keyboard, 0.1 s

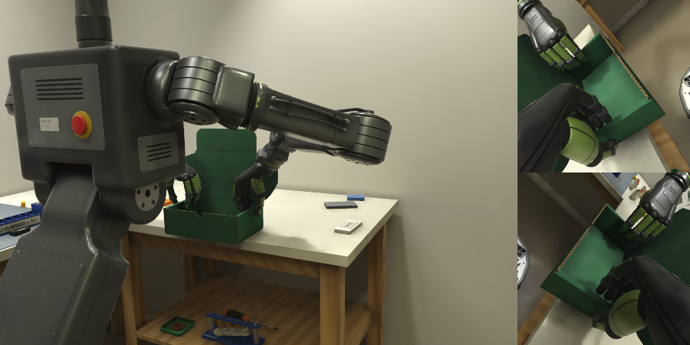R -30 315 1150, 3 100 7, -90 0 44, 24, tips 15 27 124, 21 66 125, 4 66 126, -12 67 121, -28 69 110. L -229 316 1245, 3 100 6, -90 0 44, 23, tips 15 -27 124, 21 -64 125, 4 -65 125, -12 -65 122, -27 -69 109. Base. Camera 1184, 0 18 98, 100 3 0

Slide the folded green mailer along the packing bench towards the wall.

R> x8 thumb 0 2 0 index 0 -1 0 middle 0 -2 0 ring 0 -1 0 little 0 -3 0 L> x8 thumb 0 -2 0 index 0 2 0 middle 0 1 0 ring 0 1 0 little 0 2 0
